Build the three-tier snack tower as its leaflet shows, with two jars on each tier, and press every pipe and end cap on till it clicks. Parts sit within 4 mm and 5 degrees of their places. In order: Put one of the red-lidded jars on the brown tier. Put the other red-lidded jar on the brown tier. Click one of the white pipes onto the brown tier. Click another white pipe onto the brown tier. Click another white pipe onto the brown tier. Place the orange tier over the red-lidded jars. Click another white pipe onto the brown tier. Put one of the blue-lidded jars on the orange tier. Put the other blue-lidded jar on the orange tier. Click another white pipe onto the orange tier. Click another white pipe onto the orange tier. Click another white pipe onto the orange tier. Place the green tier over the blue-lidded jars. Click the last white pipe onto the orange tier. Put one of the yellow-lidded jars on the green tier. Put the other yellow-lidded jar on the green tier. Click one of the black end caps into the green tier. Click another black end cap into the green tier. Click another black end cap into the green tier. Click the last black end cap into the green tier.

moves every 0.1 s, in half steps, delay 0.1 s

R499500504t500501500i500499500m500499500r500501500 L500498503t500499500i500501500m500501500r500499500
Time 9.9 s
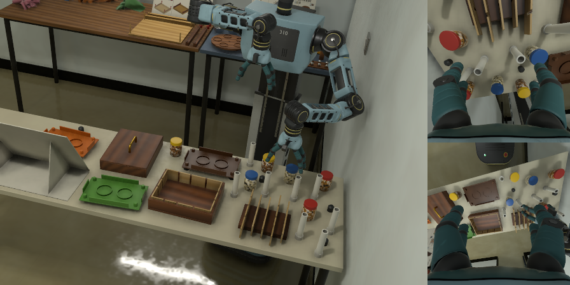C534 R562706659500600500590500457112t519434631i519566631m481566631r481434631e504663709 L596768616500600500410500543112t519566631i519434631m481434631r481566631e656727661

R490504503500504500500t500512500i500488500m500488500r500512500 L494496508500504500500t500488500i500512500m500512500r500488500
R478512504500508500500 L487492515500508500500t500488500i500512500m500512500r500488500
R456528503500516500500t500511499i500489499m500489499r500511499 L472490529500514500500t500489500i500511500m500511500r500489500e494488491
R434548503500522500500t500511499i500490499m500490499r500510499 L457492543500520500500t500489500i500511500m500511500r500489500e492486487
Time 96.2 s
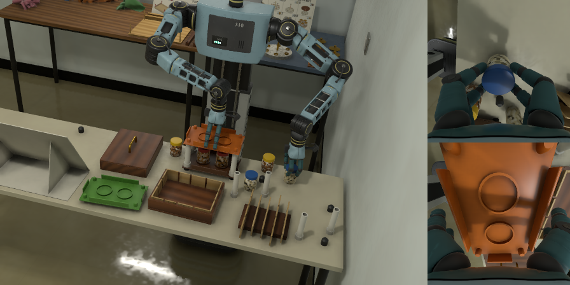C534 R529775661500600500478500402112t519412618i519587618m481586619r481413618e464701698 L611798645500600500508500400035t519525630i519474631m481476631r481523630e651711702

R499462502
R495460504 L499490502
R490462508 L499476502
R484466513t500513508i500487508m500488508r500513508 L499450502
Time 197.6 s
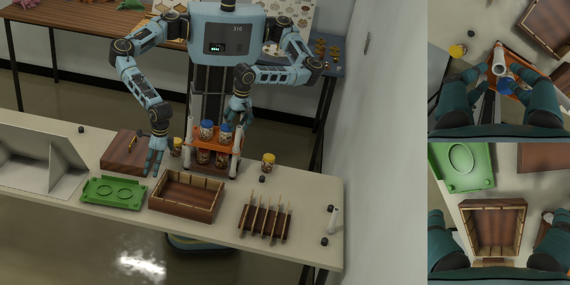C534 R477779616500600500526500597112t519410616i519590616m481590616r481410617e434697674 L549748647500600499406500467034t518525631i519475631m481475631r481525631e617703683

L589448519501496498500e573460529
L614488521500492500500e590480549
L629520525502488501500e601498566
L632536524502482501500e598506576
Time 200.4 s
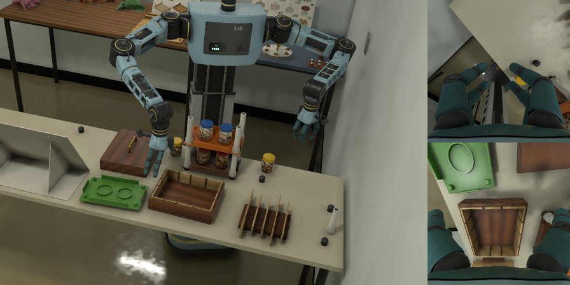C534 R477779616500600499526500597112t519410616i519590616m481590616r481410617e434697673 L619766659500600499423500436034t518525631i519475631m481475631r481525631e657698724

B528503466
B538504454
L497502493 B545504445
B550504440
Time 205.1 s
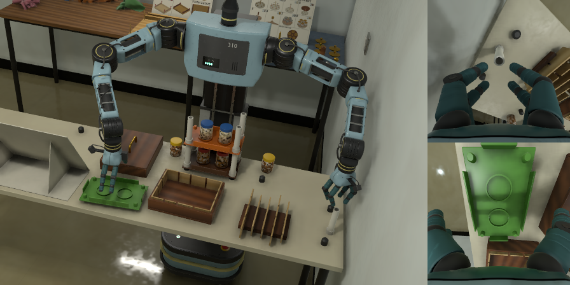C534 R437790602500600500512500599112t519410616i519590616m481590616r481410617e419701669 L639775578500600500406500466034t518525631i519475631m481475631r481525631e649696650

R499508502497502500500 L497542505
R500520503 L498562503
R500538503 L498580503
R500554503 L498594503
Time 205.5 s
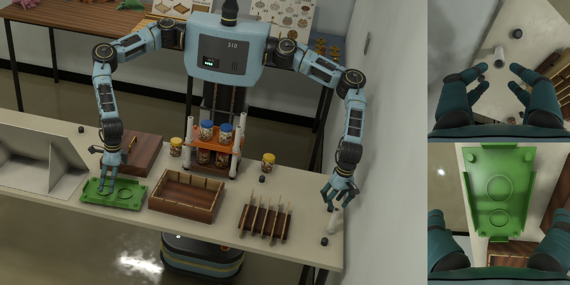C534 R437791602500600499513501599112t519410616i519590616m481590616r481410617e419703668 L638783578500600500406500466034t518525631i519475631m481475631r481525631e647700648

R500564503 L499594502
R500566503e525530481 L500586503
R500556503e524524480 L500566503
R499542502t500506504i500494503m500493504r500506503 L499546504t500494500i500507500m500506500r500494500
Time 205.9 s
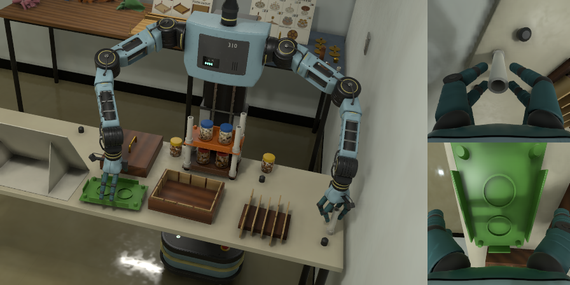C534 R437802602500600500513500599112t519410616i519590616m481590616r481410617e423708666 L638798578500600501406500466034t518525631i519475631m481475631r481525631e643706644

R499526502t500513508i500488507m500487508r500512507 L499530504t500497499i500504499m500504499r500497499
R499516502t500512508i500488508m500487508r500512508 L499518502t500490497i500516495m500516495r500485495e490506490
R500510503t500511507i500488508m500488508r500512508 Lt500495500i500506500m500505500r500495500
Rt500503502i500500499m500500499r500504503 Lt500497501m500503501
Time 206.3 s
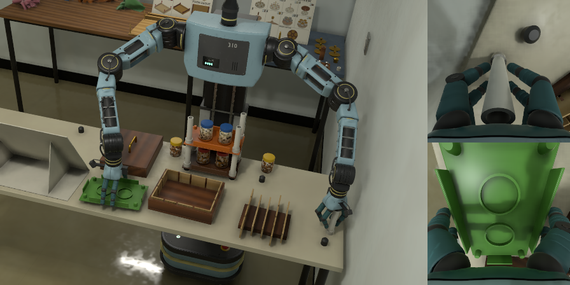C534 R437806601500600500513500599112t519420623i519582622m481581622r481420623e424709665 L638804578500600500406500466019t518518630i519483630m481484629r481517629e641708643

Rt500511505i500487506m500487506r500511505 L497500500t500503501i500496501m500500502r500500502
Rt500521508i500472511m500472511r500525509 Lt500498499i500503499m500502500r500499500
Rt500529509i500459512m500459512r500537510 Lt500489496i500518493m500515494r500485494
R499506504m500459512 Lt500480492i500529486m500526487r500475487
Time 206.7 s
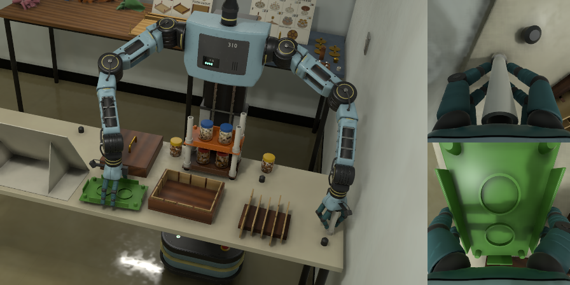C534 R437806601500600499513501599112t519423624i519581622m481581622r481422624e424709665 L638804578500600500406500466021t518519631i519482631m481485631r481516631e641708643

Ri500459512m500459512
Ri500461512 Li500525488m500515492r500485493
Lt500484494i500524489m500512493r500487494
Lt500485494i500523489m500511494r500488494
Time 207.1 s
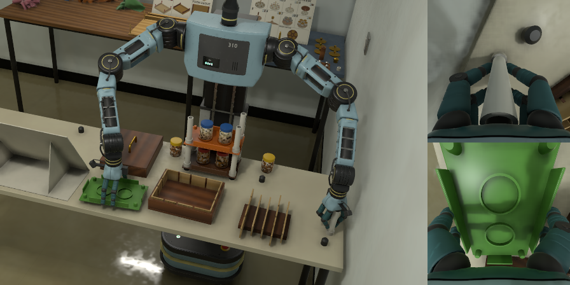C534 R437806601500600499513501599112t519424624i519580622m481580622r481423624e424709665 L638804578500600500406500466015t518516630i519485630m481495627r481506627e641708643

Lt500486495i500522490m500510495r500489495
Lt500487495i500521490r500490495
Li500520491m500509495r500491495
Lt500488496m500509496r500491496
Li500519492m500508496r500492496
Rt500526509i500460512m500458512r500533510
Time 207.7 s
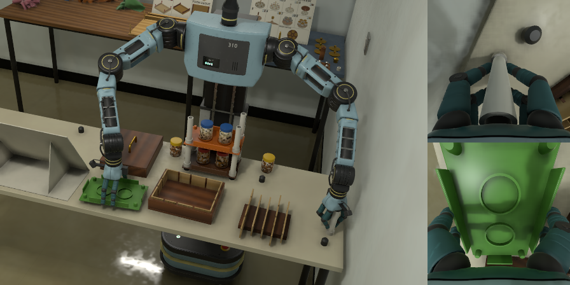C534 R437806601500600499513501599112t519424624i519580622m481580622r481423624e424709665 L638804578500600500406500466015t518516630i519485631m481495627r481506627e641708643

Li500518492m500507496r500493496
Lt500494498i500509497m500504498r500496498
Lt500501500i500501500m500501500r500499500
Lt500502500i500498500m500498500r500502500
Lt500504500i500496500m500496500r500504500
Rt500525509i500459512r500532510 Lt500504500i500496500m500496500r500504500
hold
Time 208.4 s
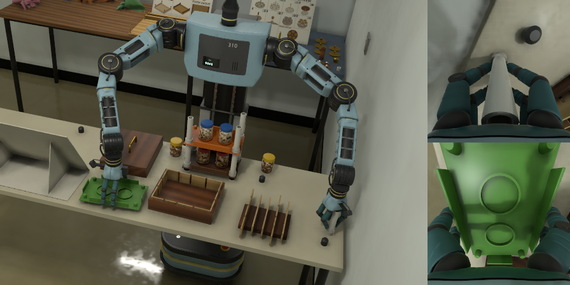C534 R437806601500600499513501599112t519424624i519580622m481580622r481423624e424709665 L638804578500600500406500466022t518520631i519481631m481492628r481509628e641708643

Lt500501500i500498500m500491502r500508502
Lm500490502r500509502
L497496500i500499500m500491502r500509502
L497496498m500494502r500506502
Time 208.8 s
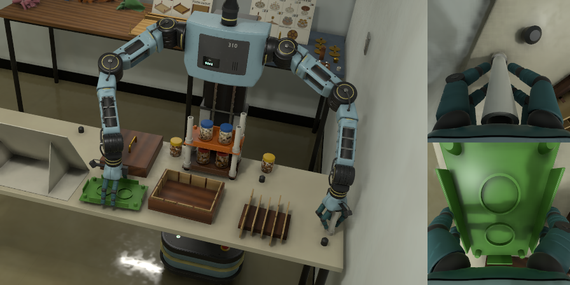C534 R437806601500600499513501599112t519423624i519580622m481580622r481423624e424709665 L638804578500600500406500466026t518522631i519479631m481483629r481517629e641708643

Ri500458512m500457512r500531510 L498498496t500496500i500505500m500502501r500499501
L500498497m500503501r500497501
Lt500496500i500505500m500504500
Lt500496500i500504500m500504500r500496500
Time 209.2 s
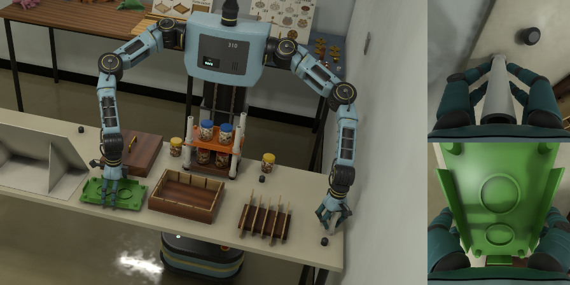C534 R437806601500600500513500599112t519423624i519580622m481580622r481423624e424709665 L638804577500600500406500466020t518519631i519482631m481483631r481518631e641708642

Lt500499500i500503499r500498500
Lt500496499i500509497m500507498r500494498
Lt500493497i500514495m500510496r500490496
Lt500492497i500513495m500510496r500490496
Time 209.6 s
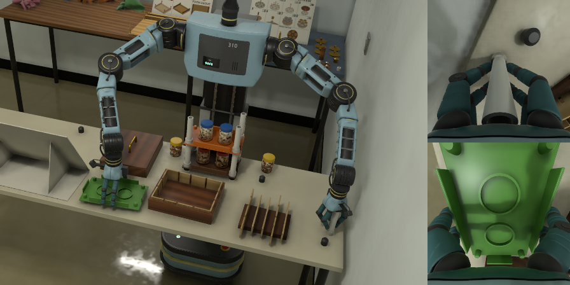C534 R437806601500600500513500599112t519423624i519580622m481580622r481423624e424709665 L639804577500600500406500466019t518518631i519483631m481486631r481515630e641708642

Lt500490497i500514495m500508497r500491497
Lr500495498
hold
Rr500530509
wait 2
R499500504 L497484500
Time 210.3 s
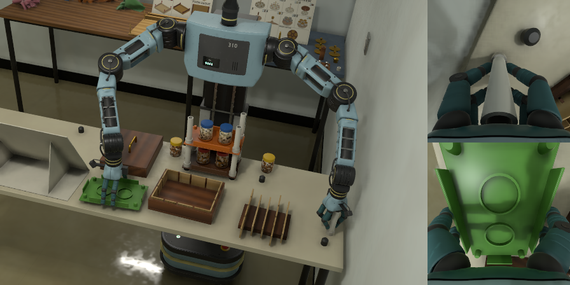C534 R437806601500600500513500599112t519423624i519580622m481579622r481423624e424709665 L639804577500600500406500466016t518517631i519484631m481494628r481507628e641708642

R499490504 L497466500
R499476504 L496440502
R500462503 L491416506499502502500
R500452503 L479400512499506502500
